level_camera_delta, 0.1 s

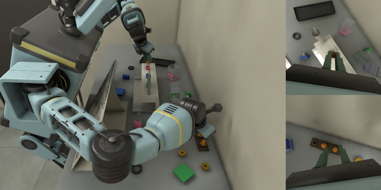R 247 610 542, 43 87 26, 50 1 -86, 34. L 30 513 1015, 31 91 29, 69 0 -72, 12. Base. Camera 690, 0 60 80, 100 0 0

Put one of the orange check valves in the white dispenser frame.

R500500500500500500500 L497509503500497500494 B500500500
